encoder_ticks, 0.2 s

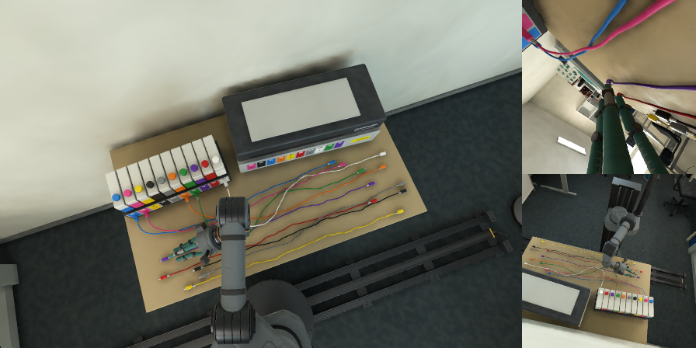R joints -30 47 79 114 -82 -72 96, 450 263 44, -2 90 -43, 2 -43 -90, 27. Torso joints 808. Base. Camera 316 -45 1303, 26 -8 -96, -32 -95 -1
1707,2588,2946,3341,1111,1231,3138,27,808,0,0,2048

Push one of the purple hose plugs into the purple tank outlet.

1678,2582,2952,3341,1158,1221,3134,27,808,0,0,2048
